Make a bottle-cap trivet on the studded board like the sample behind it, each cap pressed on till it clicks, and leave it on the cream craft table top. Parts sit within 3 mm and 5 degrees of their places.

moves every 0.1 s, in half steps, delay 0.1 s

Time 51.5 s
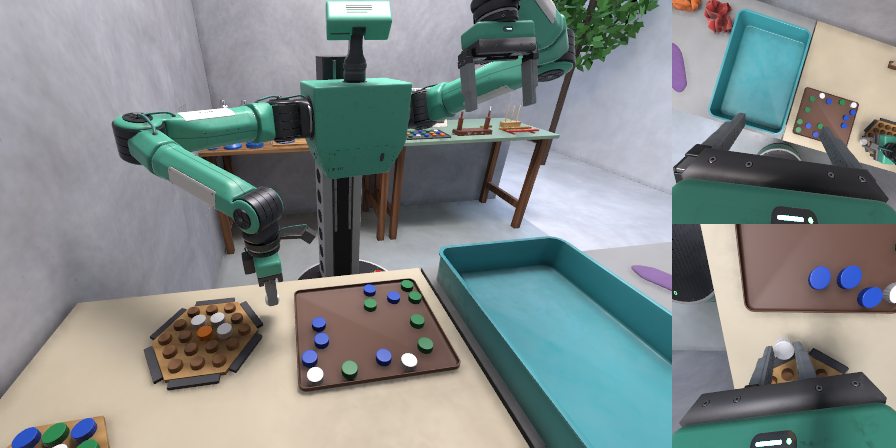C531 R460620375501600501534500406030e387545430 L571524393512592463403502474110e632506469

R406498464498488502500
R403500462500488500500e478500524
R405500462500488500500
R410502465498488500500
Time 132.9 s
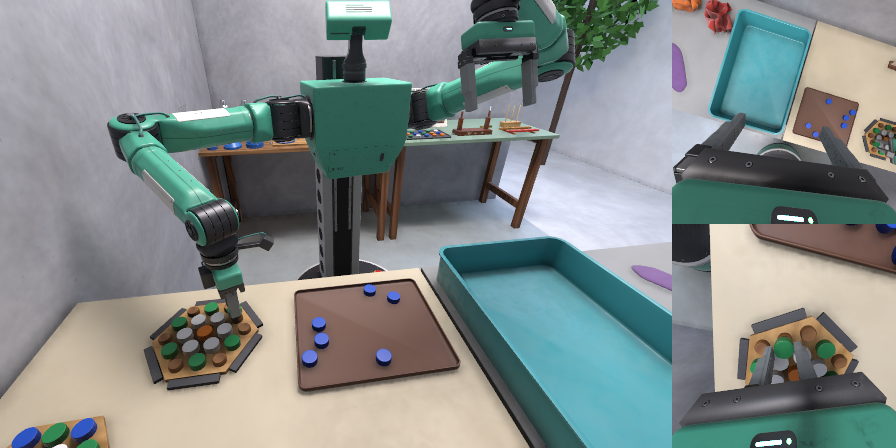C531 R442624372500600500551500414030e379547437 L571524393512592463403502474110e632506469

hold
R504496502
Re505494493
hold
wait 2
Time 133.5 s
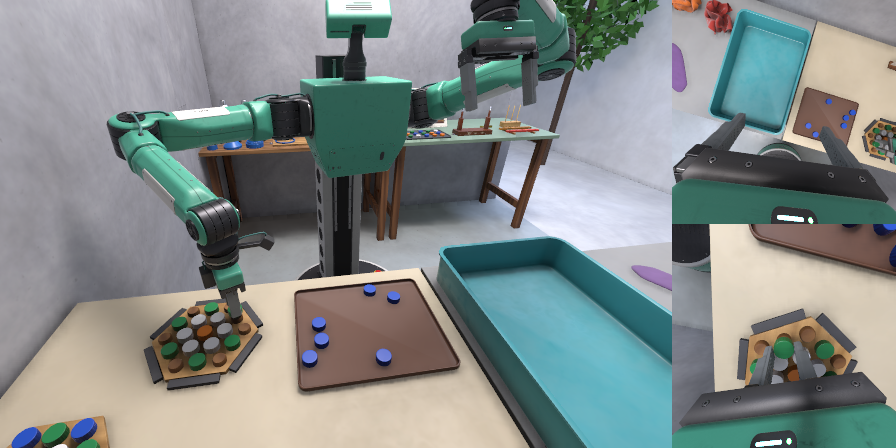C531 R442624372500600500551500414030e379546437 L571524393512592463404502474110e632505469

R500504502
R500512502
R500516502
R502516502
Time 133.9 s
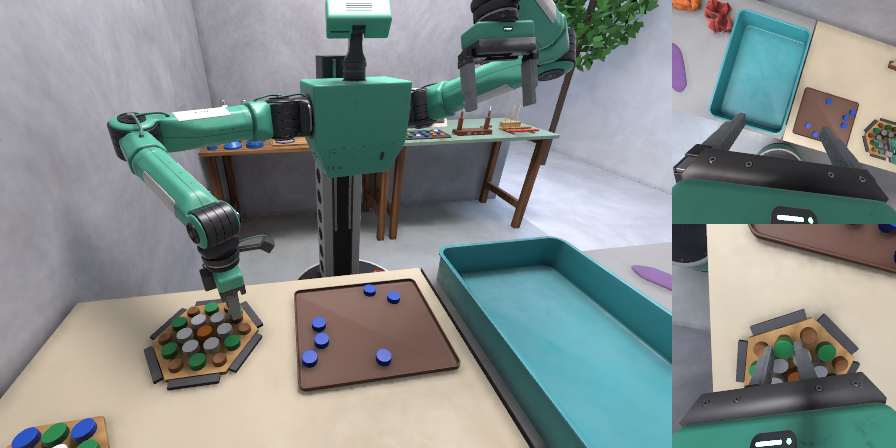C531 R442626372500600500551500414030e380546437 L571524393512592463404502474110e632506469

R502516504
R500514504
R500510502
R500510502
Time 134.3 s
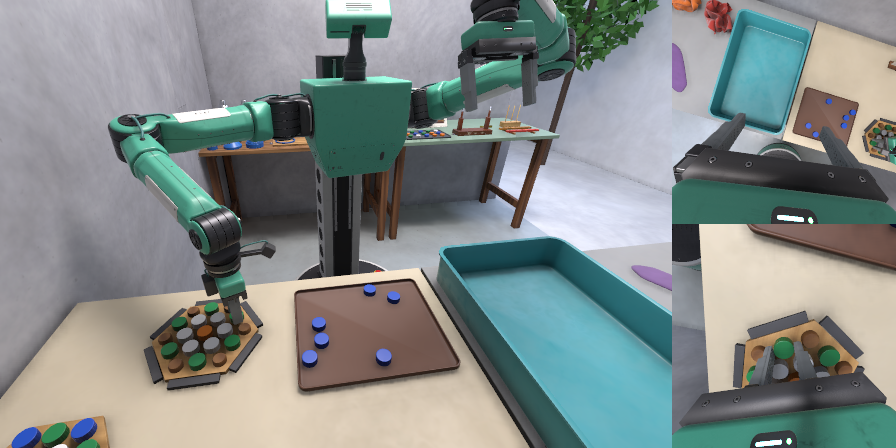C531 R442629372500600499551500414030e380547436 L571524393512592463403502474110e632506469

R500510502
hold
hold
R500500504
R500490504
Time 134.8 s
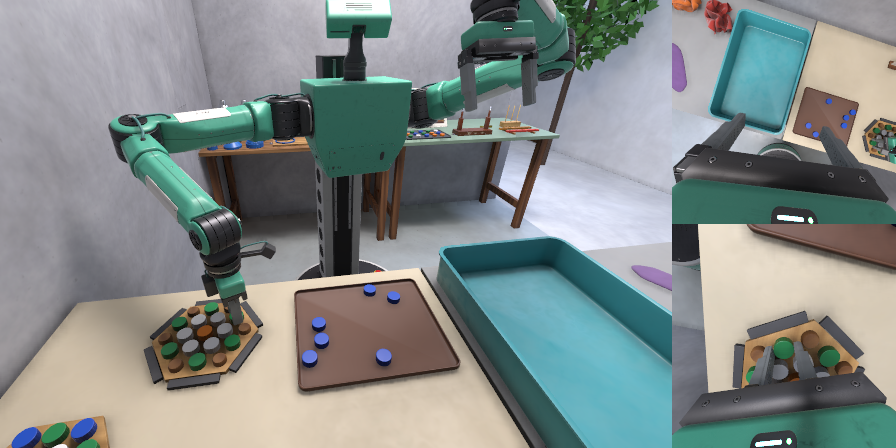C531 R442629372500600499551500414030e380547436 L571524393512592463403502474110e632506468

hold
hold
hold
hold
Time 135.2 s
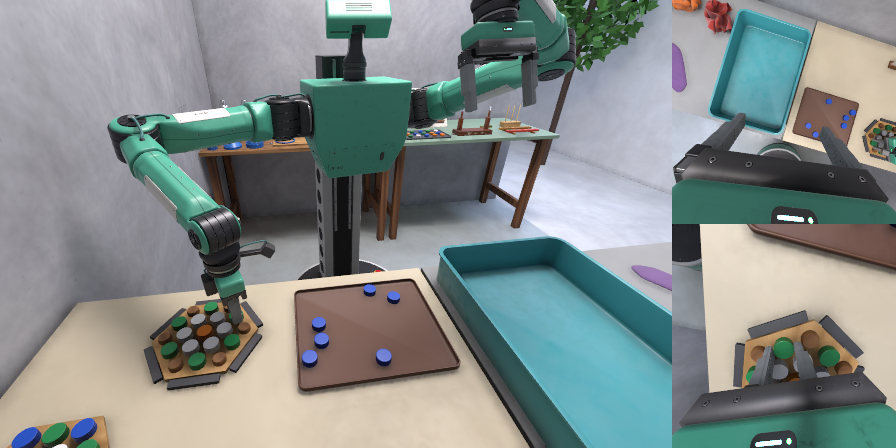C531 R442628372500600500551500414030e380547436 L571524393512592463403502474110e632506469

R502494502
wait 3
R502500504
R502502504500500500510
R500502504500500500505
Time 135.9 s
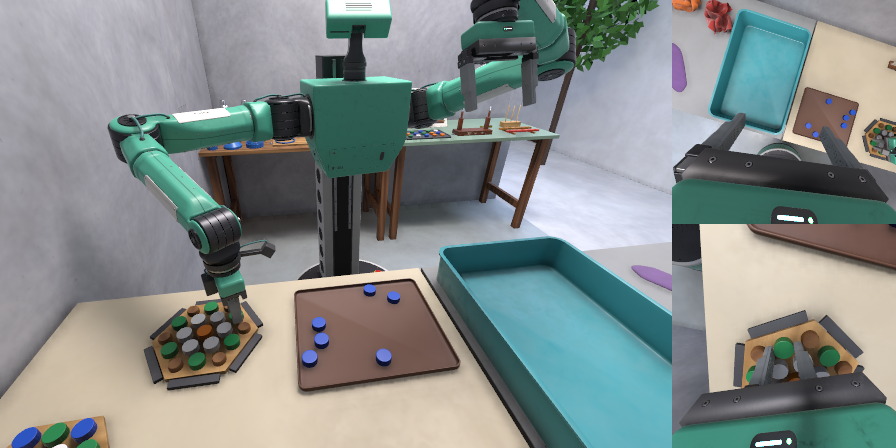C531 R442628372499600499551500414030e380547436 L571524393512592463403502474110e632506469

hold
R500498502
R502496502
R504482500
R512466495500502500504
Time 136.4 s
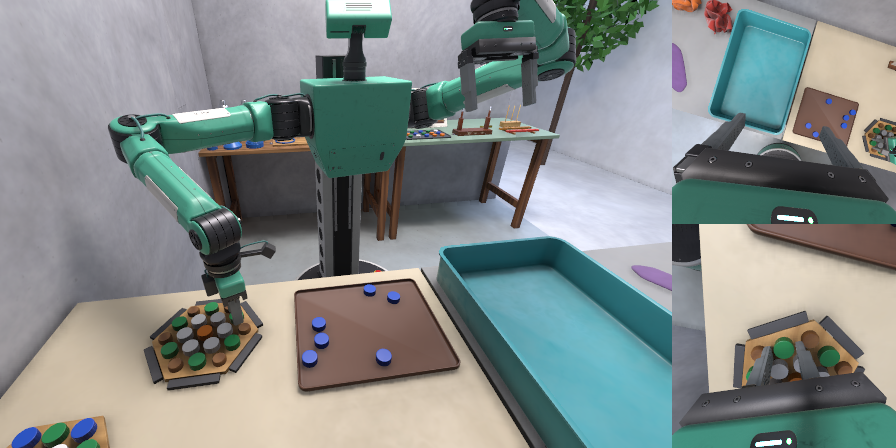C531 R442629372500600500551500414035e380547436 L571524393512592463403502474110e632506469

R534458482500504500500e525486473
R559462470500508500500e545484453
R574474460500510500500e558484443
R578486457500510500500
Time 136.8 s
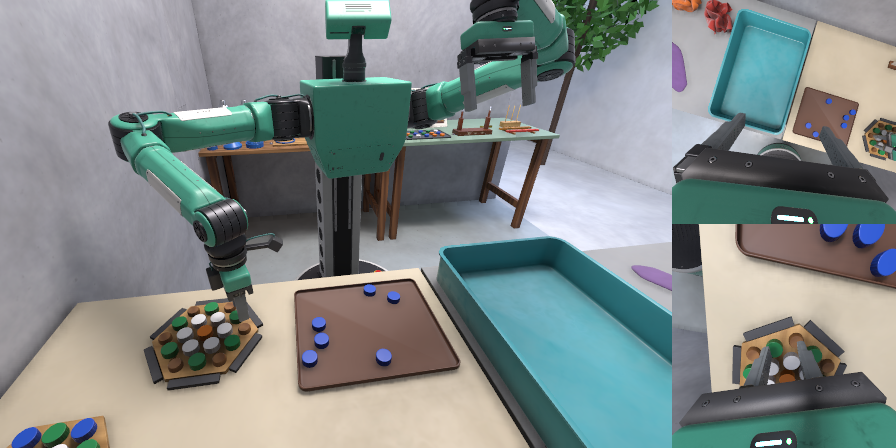C531 R449621368500600500548500412039e384545432 L571524393512592463403502474110e632506469

R580492457500510500500
R582494457500510500500
R582498457498510500500
R580502457498508500500
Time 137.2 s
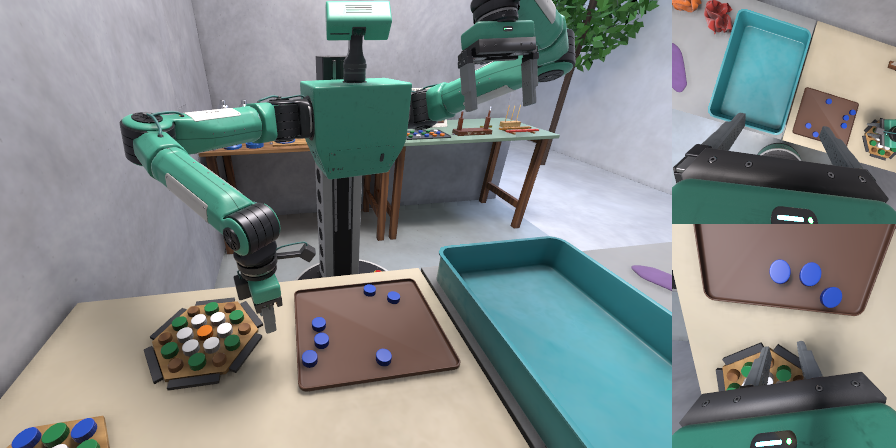C531 R465620358500600501542501409039e399543419 L571524393512592463403502474110e632506469

R578506457500508500500
R574510460500510500500
R555518472
R536522482
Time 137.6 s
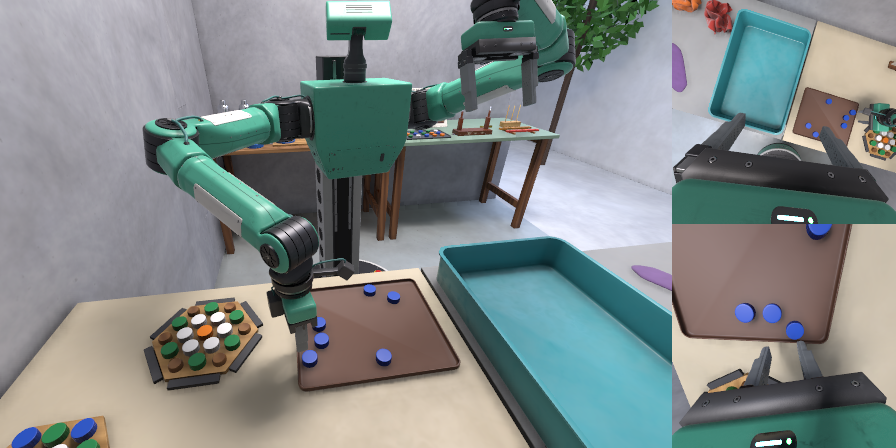C531 R482621349500600501535501406039e415545410 L571524393512592463403502474110e632506469

R517518492
R506512499
R500504502
hold
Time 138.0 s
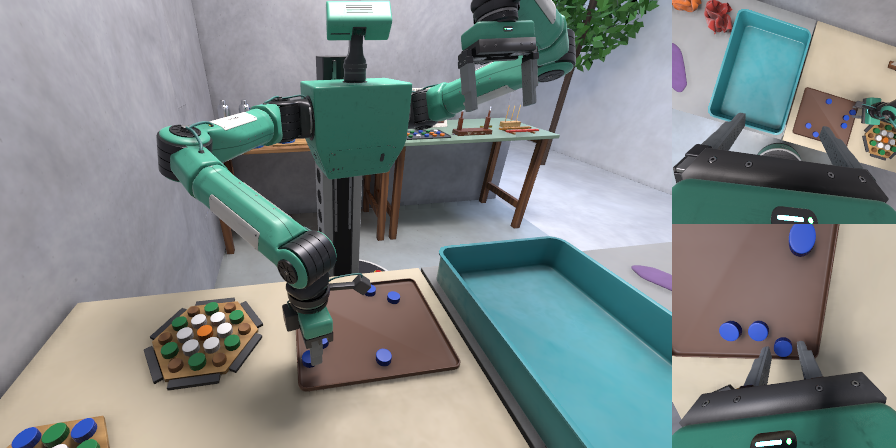C531 R486625346500600501534501406039e421547408 L571524393512592463403502474110e632506469

hold
R498506504498494500500
R497516508498490500500e502502500
R497518506500492500500
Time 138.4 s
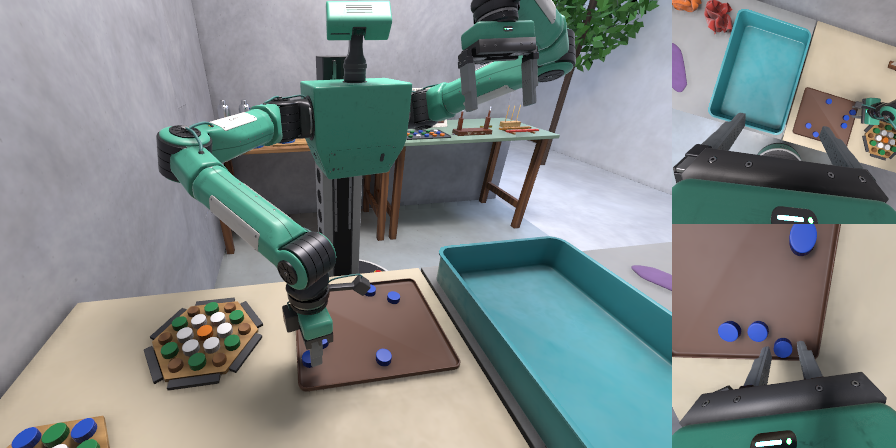C531 R486626346500600500536500407039e420548408 L571524393512592463403502474110e632506469

R500514504
hold
R500502502
R500498502
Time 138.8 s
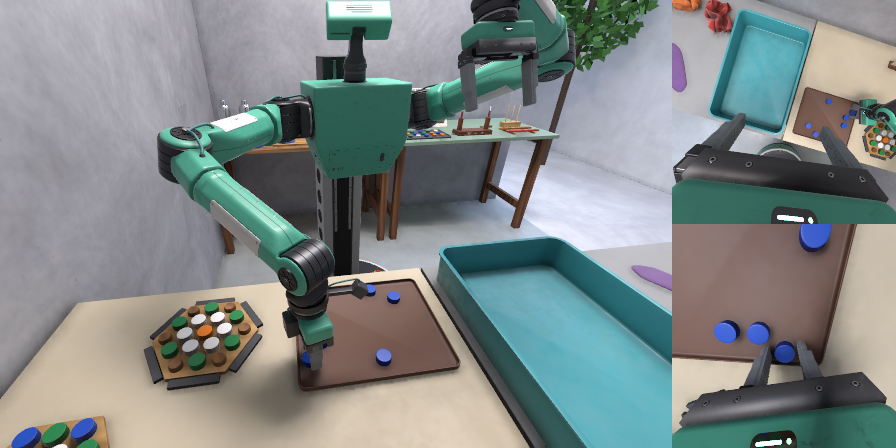C531 R486630347500600500539500408039e421548408 L571524393512592463403502474110e632506469

R500498502500500500461
hold
hold
hold
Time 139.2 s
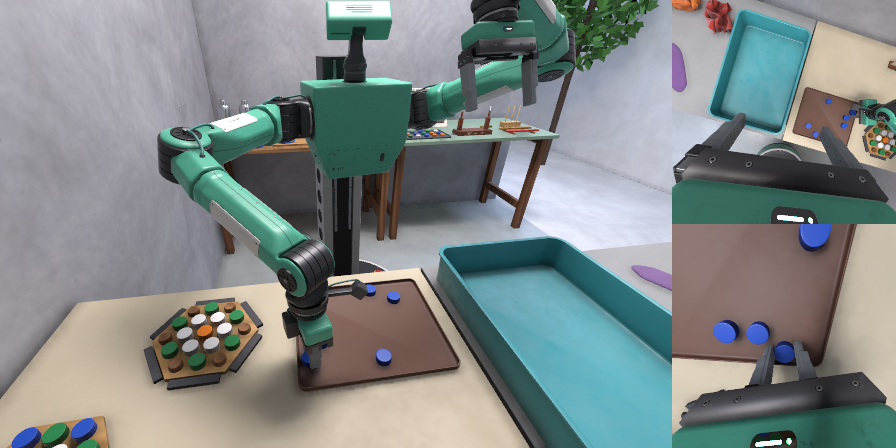C531 R486630346500600500539500408030e421549408 L571524393512592463403502474110e632506469

R500488504
R498472504
R483458510498504500500
R460452522498510500500
R437458531500514500500
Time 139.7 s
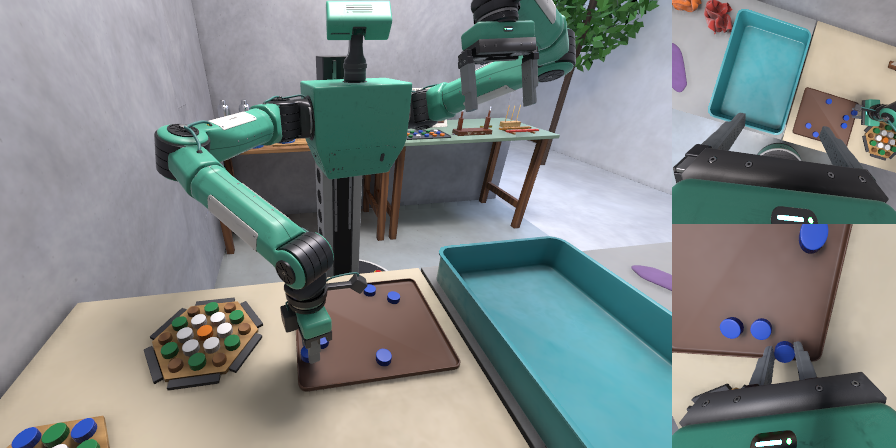C531 R485625347500600500538500408030e418546409 L571524393512592463403502474110e632506469

R426474538502516500500
R422488541502516500500
R422496539500516500500
R422498539500516500500
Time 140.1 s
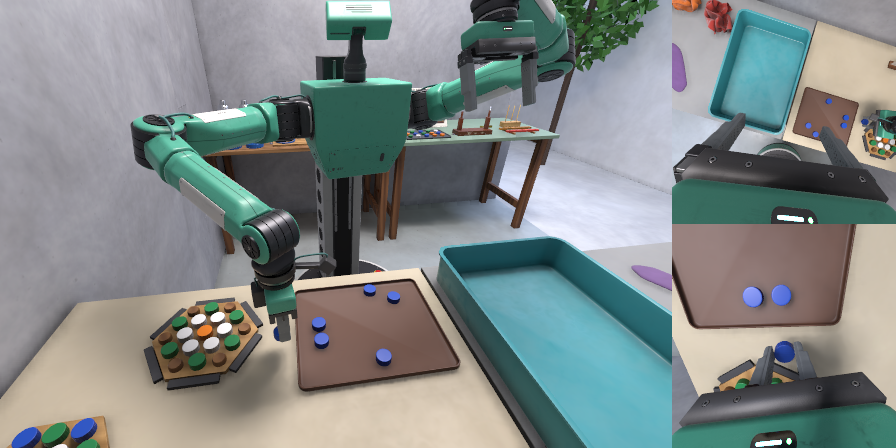C531 R470620354500600500528500404030e403544416 L571524393512592463403502474110e632506469

R424502540500516500500
R433508535502512500500
R451512527e471502525
R470514517
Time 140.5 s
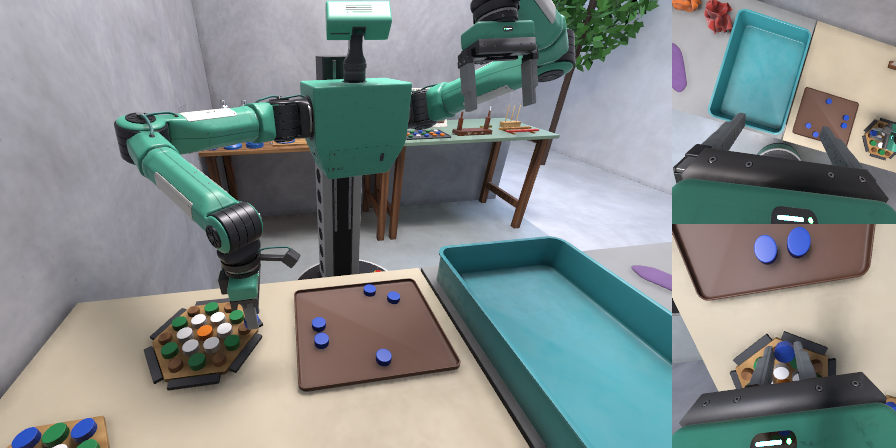C531 R454621362501600499518499402030e390545427 L571524393512592463403502474110e632506469

R487512509
R496508504
hold
hold
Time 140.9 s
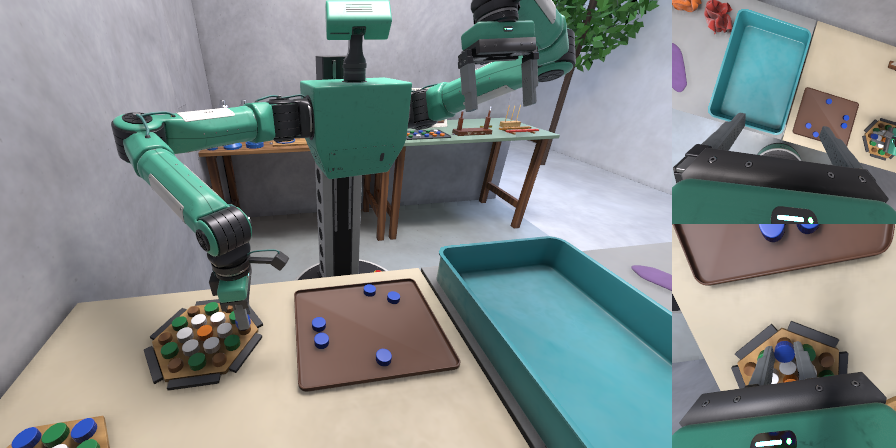C531 R450624364501600500517500402030e387545429 L571524393512592463403502474110e632506469

hold
R500504502498502502500
R502512502498504502500
R502516502500504500500
R500518502
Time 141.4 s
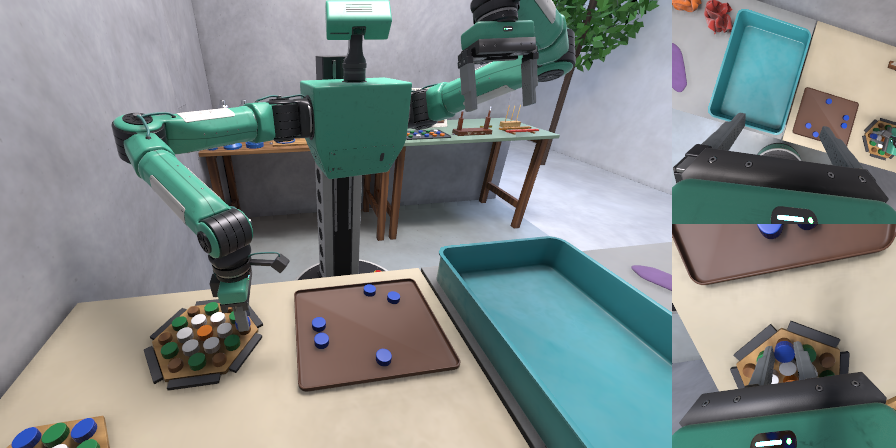C531 R450625364500600500516500401030e387545429 L571524393512592463403502474110e632506469

R500516502
R502514502
R502510502
R502512502
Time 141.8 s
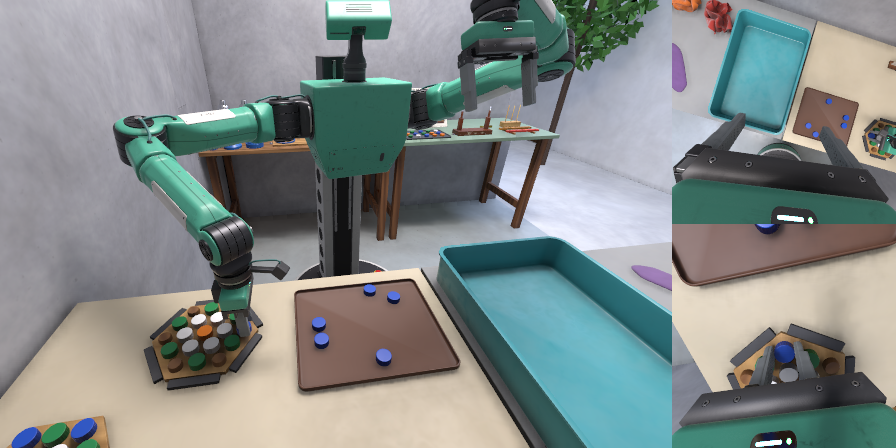C531 R450629364500600500515500401030e388547428 L571524393512592463403502474110e632506469

hold
hold
R500500502
R500492502
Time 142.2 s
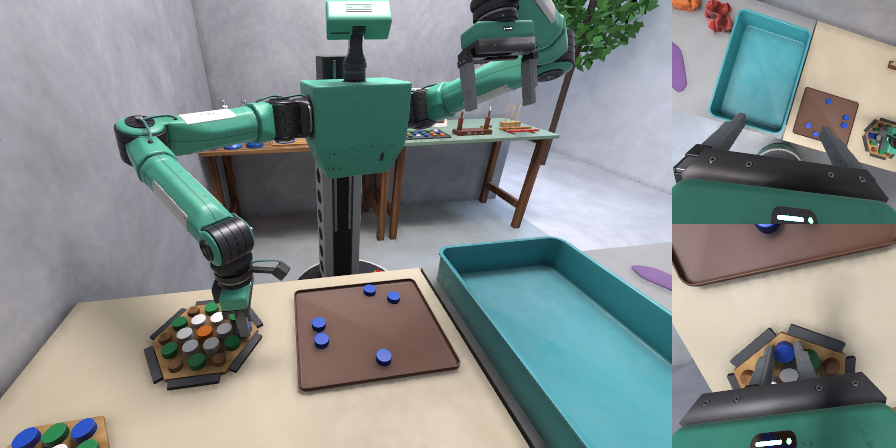C531 R450629364500600500515500401030e388547428 L571524393512592463403502474110e632506469

R502490502
R502490502
hold
hold
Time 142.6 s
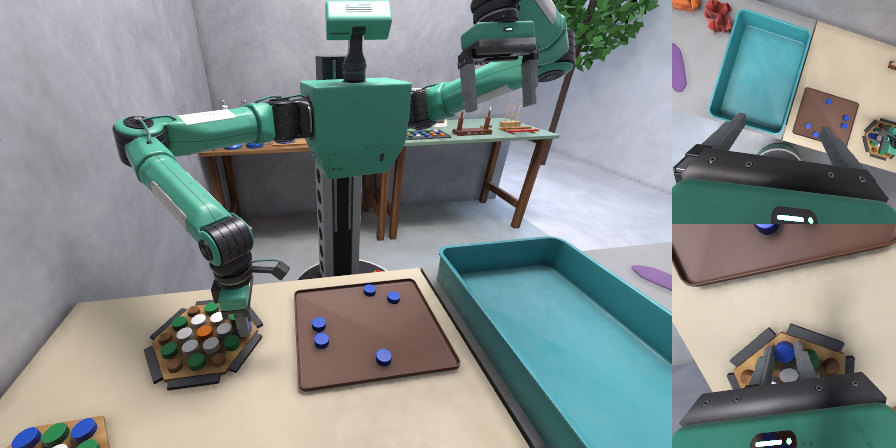C531 R450628364500600500515500401030e388547428 L571524393512592463403502474110e632506469

hold
hold
R502500502
R502502502498500500510
R502502502498500500505
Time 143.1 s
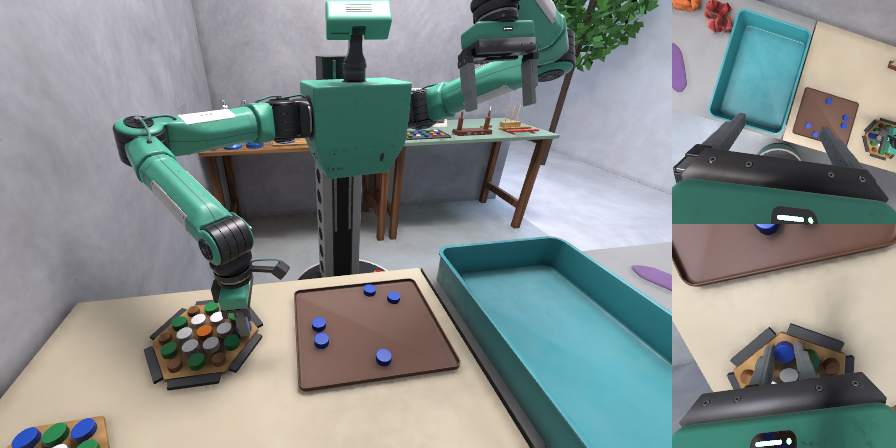C531 R450629364500600500515500401030e388547428 L571524393512592463403502474110e632506469

R500500502500500500500
hold
R500496502
R506480501
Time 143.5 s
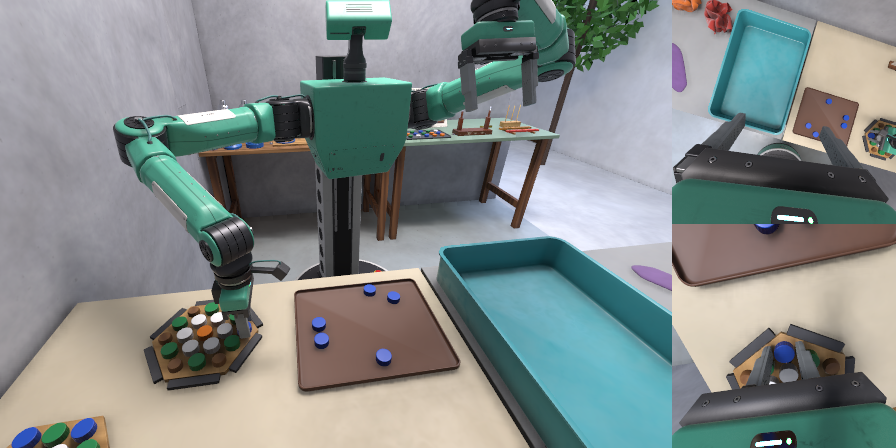C531 R450629364500600500515500401035e388547428 L571524393512592463403502474110e632506469

R514466501500500500504
R540460494
R569464485e550482458
R594472478
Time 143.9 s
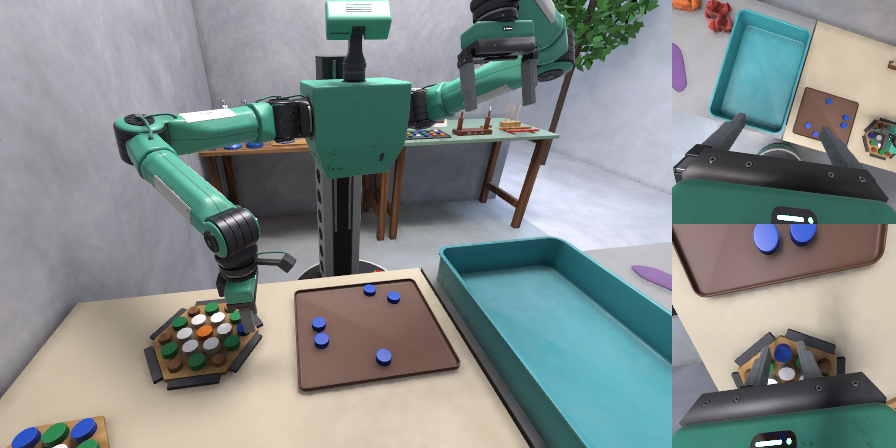C531 R455623363500600500515500401039e389545427 L571524393512592463404502474110e632506469

R606484475
R612492474
R614494474
R612496474
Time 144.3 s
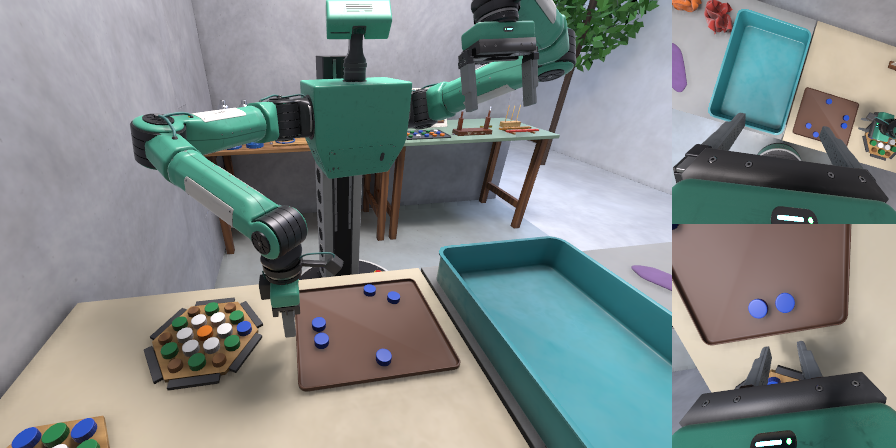C531 R478620356500600500515500401039e405543415 L571524393512592463404502474110e632506469

R614498474e606504455
R614500474498500500500e610502460
R612500474
R600506477
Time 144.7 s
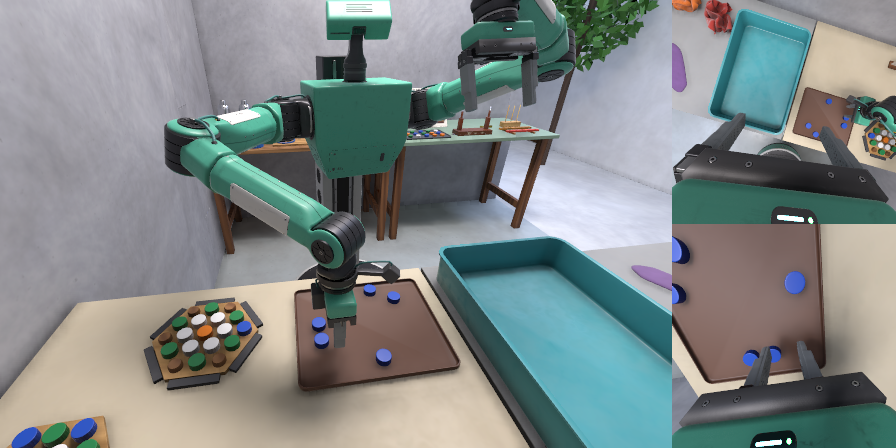C531 R501620350500600500515500401039e426544406 L571524393512592463403502474110e632506469

R584512481
R561518487
R541520492
R520516496
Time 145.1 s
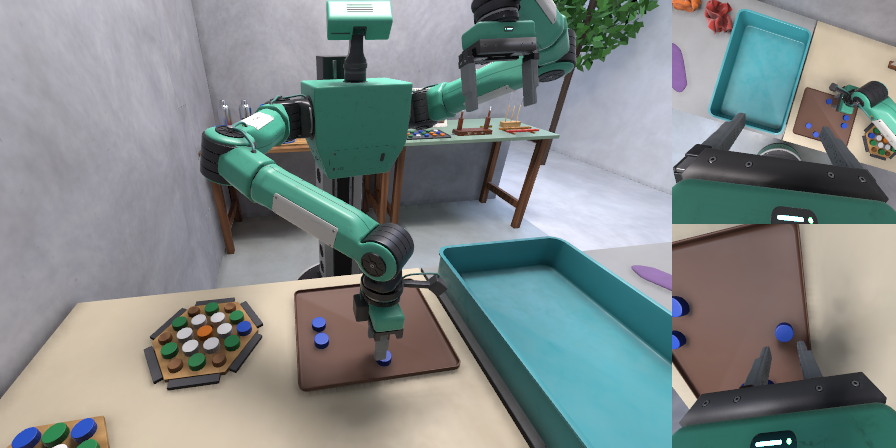C531 R518623346500600500515500401039e445547402 L571524393512592463403502474110e632506469

R506512499
hold
R500500502
hold
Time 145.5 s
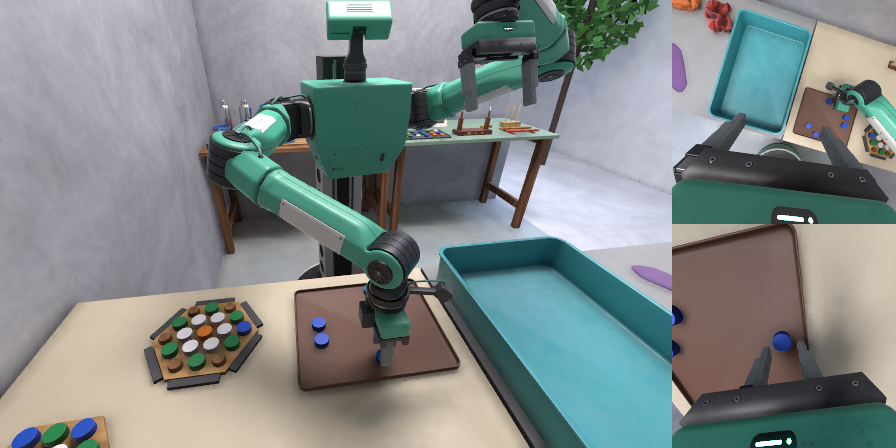C531 R519626346500600500515500401039e448549401 L571524393512592463403502474110e632506469

hold
R498506504
R497516506
R496518504
R498514502
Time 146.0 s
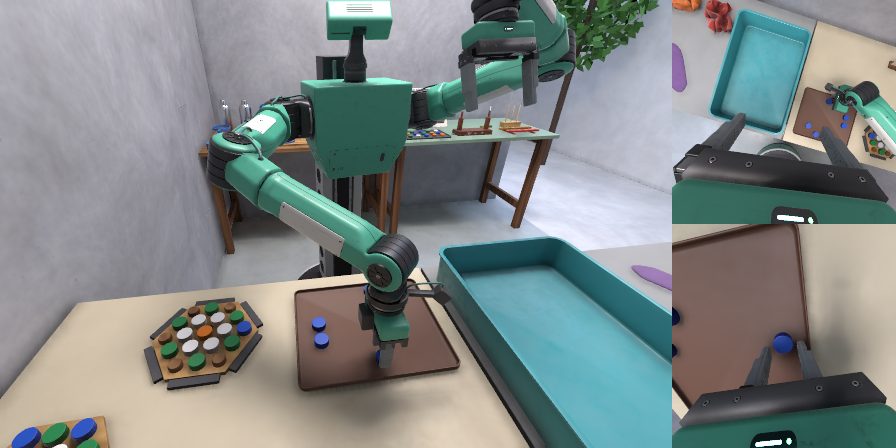C531 R519628346500600500515500401039e448550402 L571524393512592463403502474110e632506469

R500508502
hold
hold
R500498502500500500462
hold
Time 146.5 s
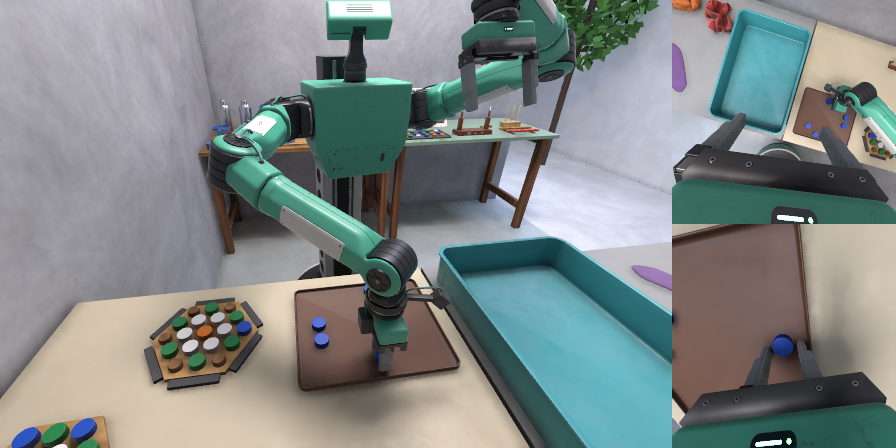C531 R519630346500600500515500401039e448551401 L571524393512592463403502474110e632506469

hold
hold
R498494504
R494480505
R486466503
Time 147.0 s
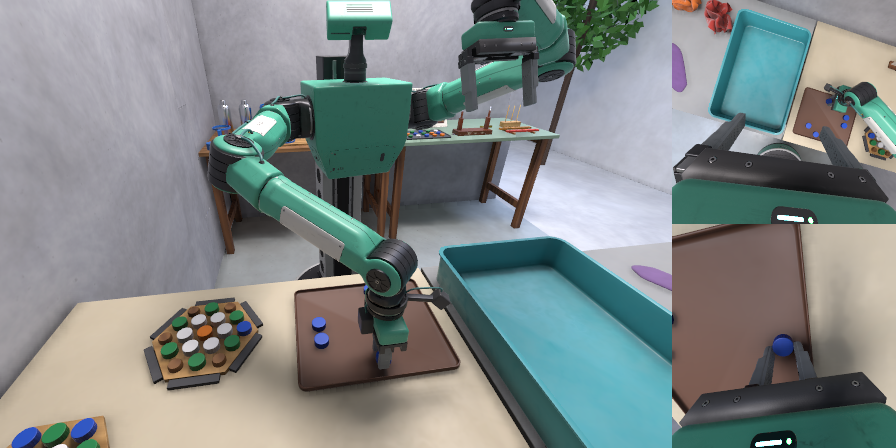C531 R519630346500600500515500401030e448551402 L571524393512592463403502474110e632506469

R460462504
R430464507
R409472512
R399480513
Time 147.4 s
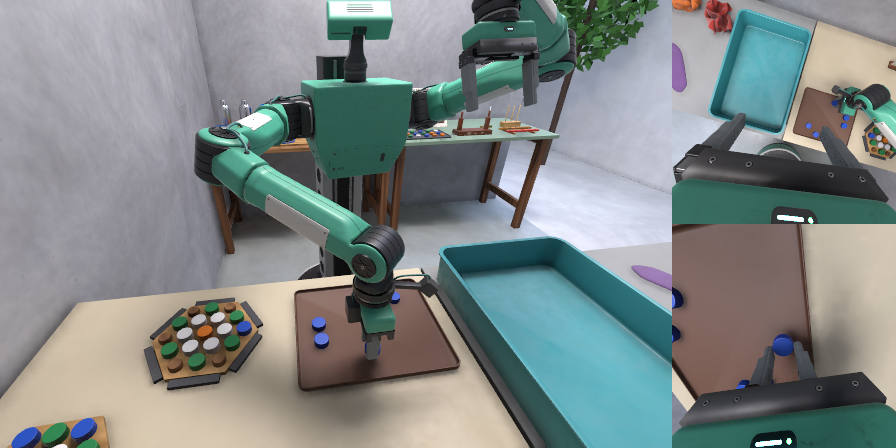C531 R511623347500600499515499401029e439547403 L571524393512592463403502474110e632506469

R397486513e420486523
R397490511
R399492511
R397496513
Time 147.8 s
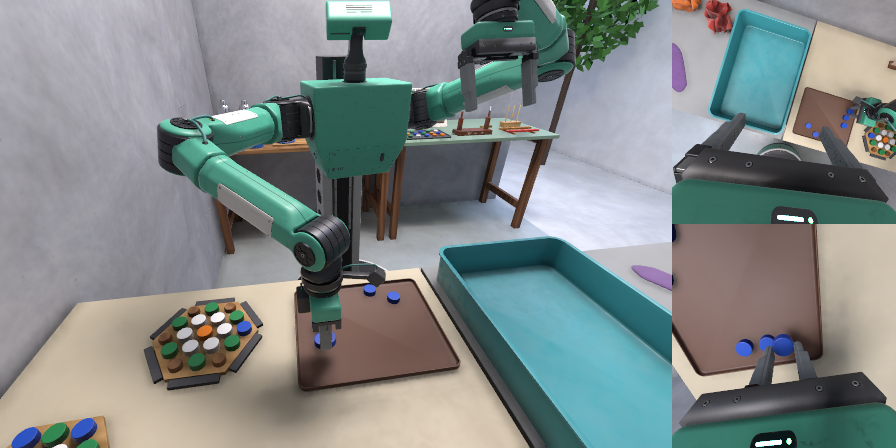C531 R490620349500600499515499401030e420544408 L571524393512592463403502474110e632506469

R397496513
R397496513
R397496513
R397498513e440500541
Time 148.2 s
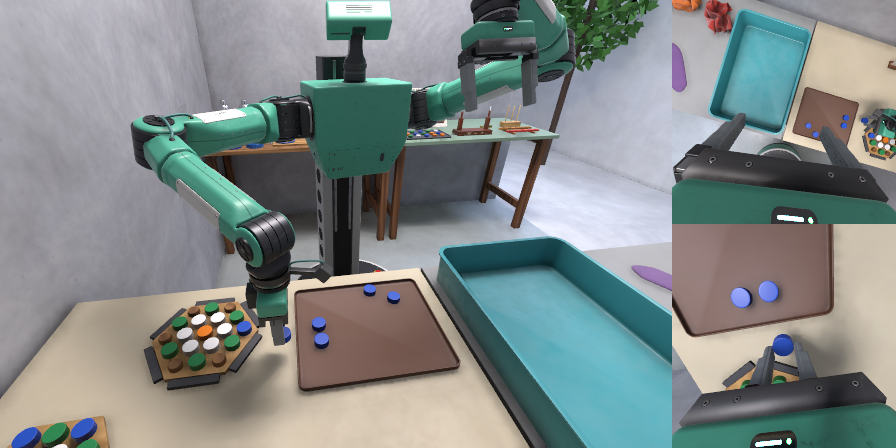C531 R468620352500600499515499401030e403544416 L571524393512592463403502474110e632506469

R397498511e446498540
R399496511
R399498513
R397498513
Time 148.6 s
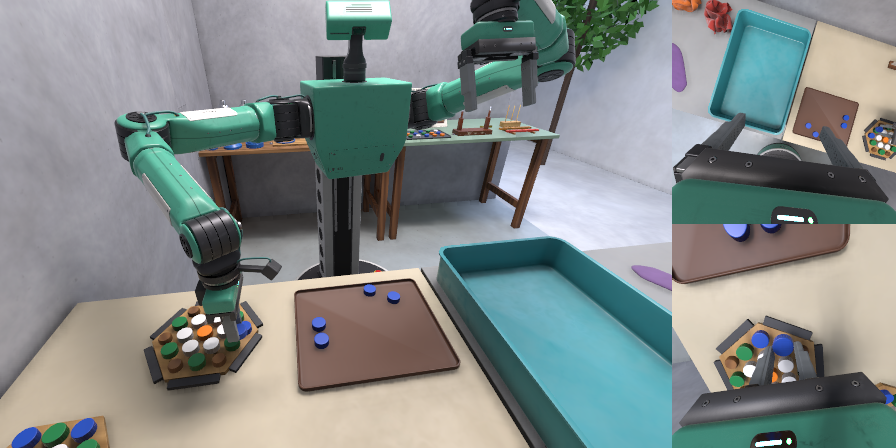C531 R446620354500600500515500401030e390544426 L571524393512592463403502474110e632506469

R397500513
R399502513
R405504512
R415504511
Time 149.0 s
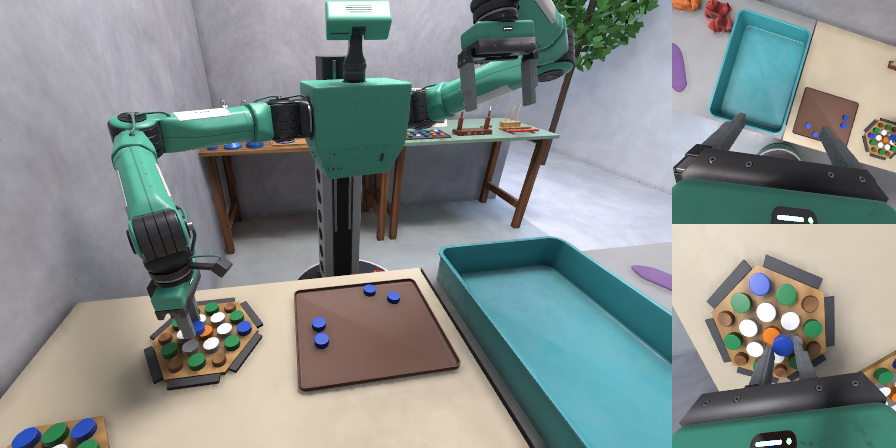C531 R424620356500600500515500401030e380546437 L571524393512592463403502474110e632506469

R433506509
R452508507e491498513
R474510503
R490508503
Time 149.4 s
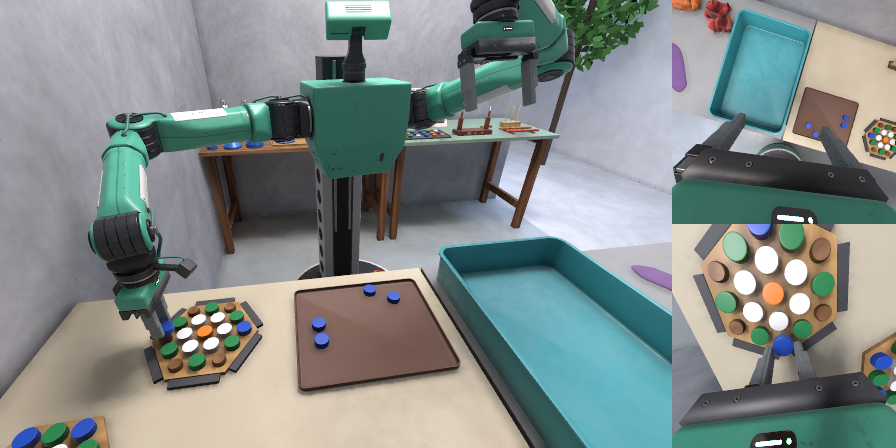C531 R409623358500600500515500401030e375547443 L571524393512592463403502474110e632506469

R498504502
hold
hold
hold
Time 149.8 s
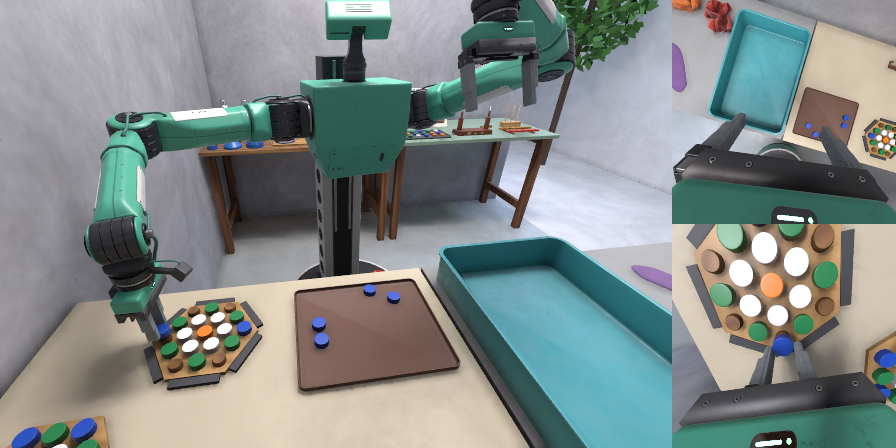C531 R407624358500600500515500401029e375547443 L571524393512592463403502474110e632506469

R502504504
R502512504
R500516502
R500516502
R500516502
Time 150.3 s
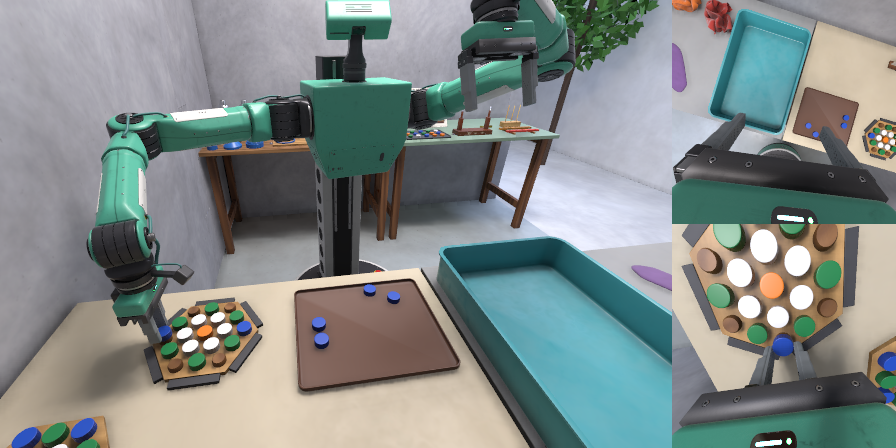C531 R407626358500600500515500401030e375548443 L571524393512592463403502474110e632506469

R502514502
R502510502
R500508502
R500508502
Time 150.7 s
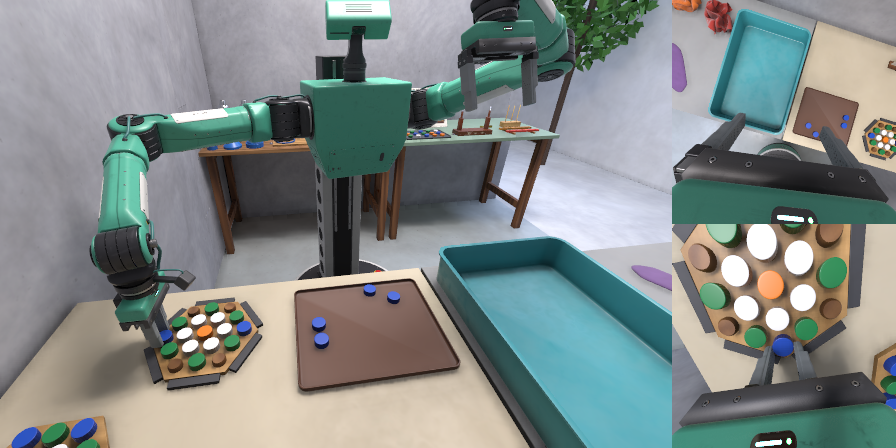C531 R407629358500600500515500401030e376548442 L571524393512592463403502474110e632506469

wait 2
R500508502500500500500
hold
R500500502
R500492502
